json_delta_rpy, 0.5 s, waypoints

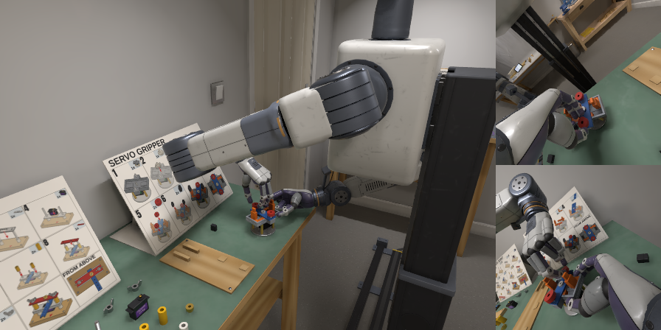R 326 -46 55, 29 92 -26, 95 -30 2, 45, tips 16 18 124, 24 76 125, 6 80 125, -10 42 59, -21 41 53. L 374 -14 88, 0 0 -100, 100 -6 0, 24, tips 16 -27 124, 24 -66 125, 6 -66 125, -10 -41 57, -22 -41 52. Base. Camera -71 757 596, 48 -78 -39, -86 -52 -1

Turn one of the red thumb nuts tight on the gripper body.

{"right": {"position": {"x": -0.1, "y": 0.2, "z": -1.6}, "rotation": {"roll": -0.1, "pitch": 1.1, "yaw": 0.0}, "grip": 0.32, "thumb": {"thumb_x": 1.4, "thumb_y": 6.1, "thumb_z": -1.0}, "index": {"index_x": -2.0, "index_y": -1.0, "index_z": 0.0}, "middle": {"middle_x": 0.0, "middle_y": -6.9, "middle_z": -1.1}, "ring": {"ring_x": -1.0, "ring_y": 1.0, "ring_z": -1.4}, "little": {"little_x": 0.0, "little_y": 0.0, "little_z": -1.0}}, "left": {"position": {"x": 0.2, "y": 0.7, "z": 0.1}, "rotation": {"roll": -0.2, "pitch": 0.1, "yaw": 59.7}, "grip": 0.27, "thumb": {"thumb_x": 0.1, "thumb_y": 0.2, "thumb_z": 0.0}, "index": {"index_x": 0.0, "index_y": -0.1, "index_z": 0.0}, "middle": {"middle_x": 0.0, "middle_y": -1.1, "middle_z": 0.0}, "ring": {"ring_x": 0.1, "ring_y": 2.0, "ring_z": 7.9}, "little": {"little_x": 0.6, "little_y": 1.4, "little_z": 7.0}}, "base": {"forward": 0.0, "left": -0.1, "turn_left": 0.0}}
